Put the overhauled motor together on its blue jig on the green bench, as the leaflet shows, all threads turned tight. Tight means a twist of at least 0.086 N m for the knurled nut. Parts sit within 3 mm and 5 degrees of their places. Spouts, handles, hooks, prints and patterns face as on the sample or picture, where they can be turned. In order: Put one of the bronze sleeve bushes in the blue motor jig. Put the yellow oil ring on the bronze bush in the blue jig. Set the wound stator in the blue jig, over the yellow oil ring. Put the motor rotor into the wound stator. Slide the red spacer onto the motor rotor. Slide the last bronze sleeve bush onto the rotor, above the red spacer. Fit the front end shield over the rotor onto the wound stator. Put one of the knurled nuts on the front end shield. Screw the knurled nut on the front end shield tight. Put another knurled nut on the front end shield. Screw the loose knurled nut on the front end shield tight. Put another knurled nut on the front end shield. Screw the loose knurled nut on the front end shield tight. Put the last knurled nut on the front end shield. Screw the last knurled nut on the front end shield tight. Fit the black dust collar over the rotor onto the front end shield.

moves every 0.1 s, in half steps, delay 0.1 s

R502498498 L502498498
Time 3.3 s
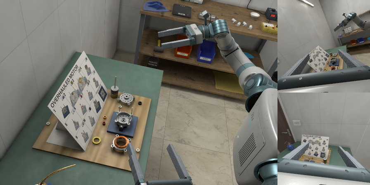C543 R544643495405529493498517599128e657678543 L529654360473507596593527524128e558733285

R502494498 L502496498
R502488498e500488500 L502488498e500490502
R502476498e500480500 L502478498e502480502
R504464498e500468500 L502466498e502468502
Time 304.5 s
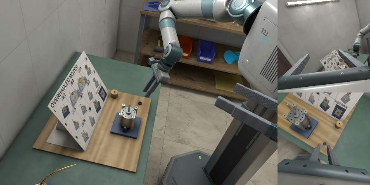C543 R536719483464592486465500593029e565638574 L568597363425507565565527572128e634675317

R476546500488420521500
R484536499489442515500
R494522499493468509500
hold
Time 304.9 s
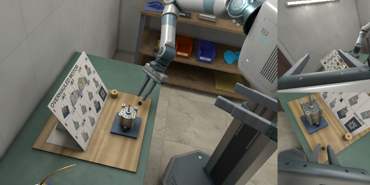C543 R532726483464587467431499573029e570631581 L568597363425507565565527572128e634675317

hold
hold
R500498500498500500500
hold
hold
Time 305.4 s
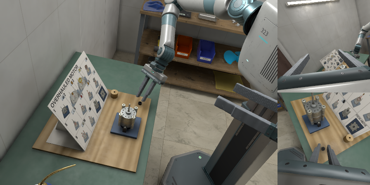C543 R532726483464587465430500572029e570631581 L568597363425507565565527572128e634675317

hold
R502510500
R502522500e493510491
R502532498
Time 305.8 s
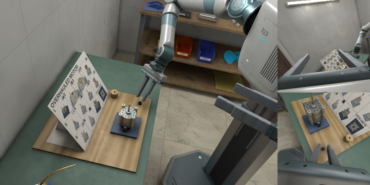C543 R532727483464586465430500572029e570631581 L568597363425507565565527572128e634675317

R502536498
R502532500
R502526500
R504514500
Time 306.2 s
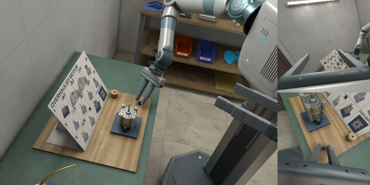C543 R532733482464586465430500572029e570634579 L568597363425507565565527572128e634675317

hold
hold
hold
R504480498
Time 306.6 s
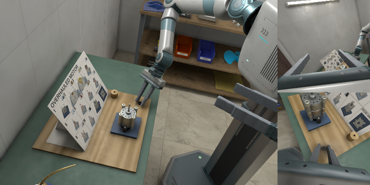C543 R532735482464586465430500572029e570635579 L568597363425507565565527572128e634675317

R506464497
R508452495
R509454493
R508468495
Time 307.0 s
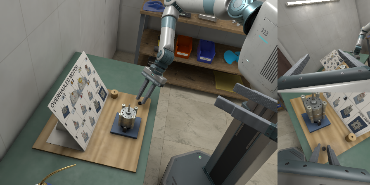C543 R533728482464586465430500572029e570632580 L568597363425507565565527572128e634675317

hold
hold
R502496498
hold
hold
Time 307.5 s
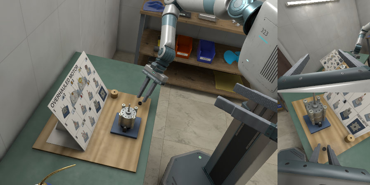C543 R533726481464586465430500572029e570631581 L568597363425507565565527572128e634675317

R498508504
R495520507
R495532507
R496538504
R500534502
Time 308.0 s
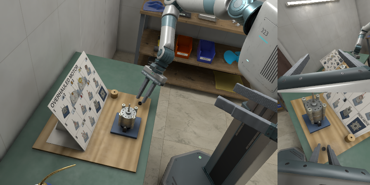C543 R532730482464586465430500572029e570633580 L568597363425507565565527572128e634675317

R500528502502500500500
hold
R502506500
R502500500500500500500
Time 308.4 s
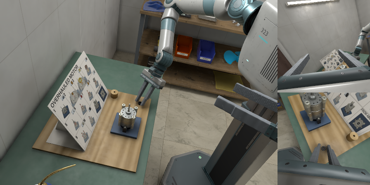C543 R532735482464587465430500572029e570636579 L568597363425507565565527572128e634675317

hold
hold
hold
R504480500
R506464497
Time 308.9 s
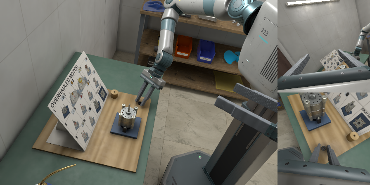C543 R532734482464587465430500572029e570635579 L568597363425507565565527572128e634675317

R508452495
R509454491
R507468493
R508482495
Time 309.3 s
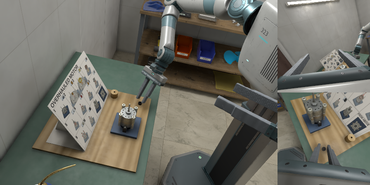C543 R533727481464587465430500572029e570632581 L568597363425507565565527572128e634675317

R504494500
hold
hold
R498508504
R495518507
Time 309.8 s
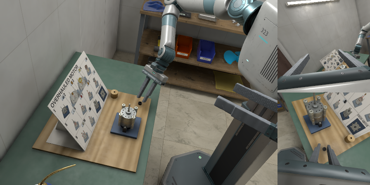C543 R533727481464587465430500572029e570632581 L568597363425507565565527572128e634675317

R495530507
R496536504
R500534502
R500528502
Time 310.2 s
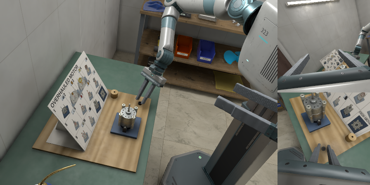C543 R532732482464587465430500572029e571635580 L568597363425507565565527572128e634675317

R502516500
hold
hold
hold
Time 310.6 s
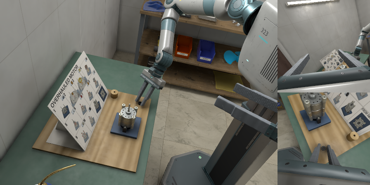C543 R532735482464587465430500572029e571636579 L568597363425507565565527572128e634675317

R504480498e492488501
R506464495
R507452493
R509454493
R508466495
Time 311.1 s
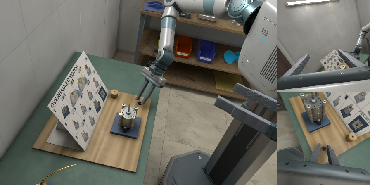C543 R533729482464587465430500572029e570633580 L568597363425507565565527572128e634675317

hold
hold
hold
hold
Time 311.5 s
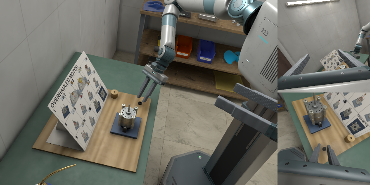C543 R533726481464587465430500572029e570632581 L568597363425507565565527572128e634675317

R498508502
R495520507
R495532507
R496538504
R500534502
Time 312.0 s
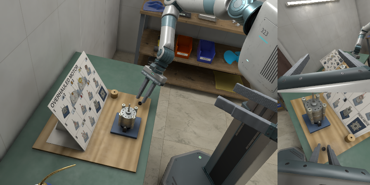C543 R532730482464587465430500572029e570634580 L568597363425507565565527572128e634675317

R502528502
R502514500
R502506500
hold
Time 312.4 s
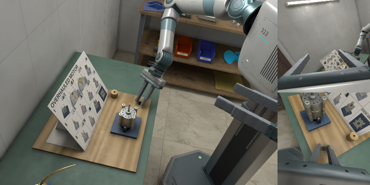C543 R532734482464587465430500571029e570636579 L568597363425507565565527572128e634675317

hold
R504482500
R506464497
R508452495
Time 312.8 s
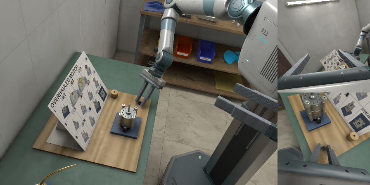C543 R532732482464587465430500572029e570635580 L568597363425507565565527572128e634675317

R509452493
R508466495
hold
hold
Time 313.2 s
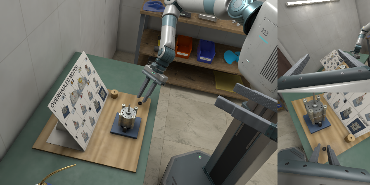C543 R533726481464587465430500572029e570632581 L568597363425507565565527572128e634675317

hold
hold
R498508502
R494520505e493504495
R494532505
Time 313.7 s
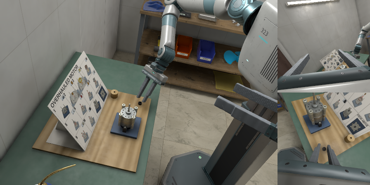C543 R533728482464587465430500572029e570632581 L568597363425507565565527572128e634675317

R496536504
R500534502
R502528502
hold
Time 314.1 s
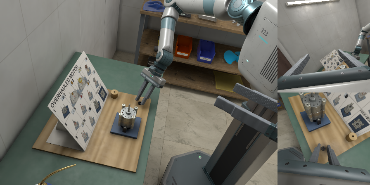C543 R532734482464587465430500571029e570635579 L568597363425507565565527572128e634675317

R502506500
hold
hold
R502498500500500500471
hold
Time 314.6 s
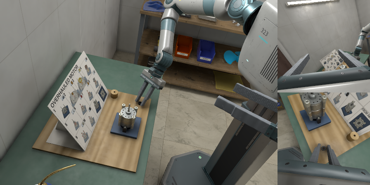C543 R532735482464587465430500572029e570636579 L568597363425507565565527572128e634675317

hold
hold
R502490498
R502474496
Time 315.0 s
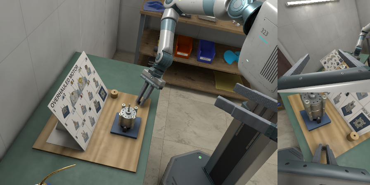C543 R532734482464587465430500572019e570635579 L568597363425507565565527572128e634675317

R495450486
R487428469
R479412448500502500500
R473406430e453500466
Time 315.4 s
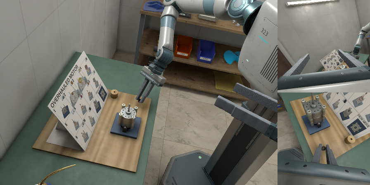C543 R530724478464587465430500572019e568633579 L568597363425507565565527572128e634675317

R468406419500504500500e441508453
R466408415
R466408411
R466408413500502500500
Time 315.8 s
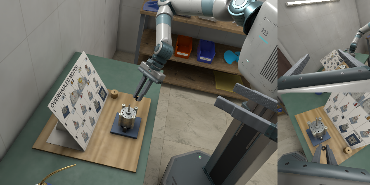C543 R524709464464587466432500573019e558635570 L568597363425507565565527572128e634675317

R464410411500504500500
R464414413
R466424419e432502418
R474440432500502502500e443496429
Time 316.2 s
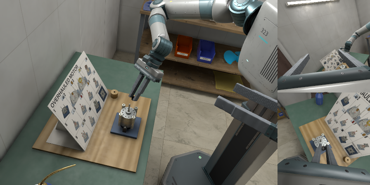C543 R518694449463587467433500574019e546637556 L568597363425507565564527572128e634675317

R481464450e461500447
R489492471
R497508488
hold
